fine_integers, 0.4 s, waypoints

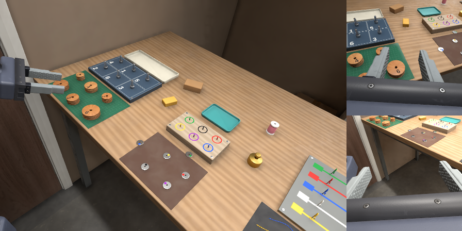R 463 -26 147, -20 94 -26, 98 22 2, 110. L 158 508 156, 79 50 -35, 53 -85 -2, 47. Camera 471 54 536, 0 73 -69, 99 11 12
46266,-2628,14728,-12003,-15271,-9534,11000,15802,50832,15568,-22491,-6245,-15576,4727

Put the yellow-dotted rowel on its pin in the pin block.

46266,-2648,14728,-11998,-15276,-9544,11000,29970,47990,13336,-23785,-7926,-11336,3267
